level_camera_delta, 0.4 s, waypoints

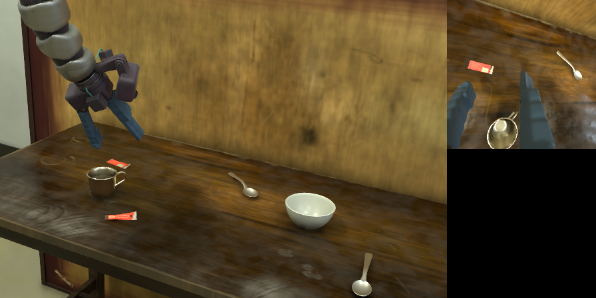R -185 471 1237, 46 79 41, 89 -41 -21, 95. Camera 592, 2 37 93, 100 -6 0

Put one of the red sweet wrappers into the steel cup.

R481544536541538511496
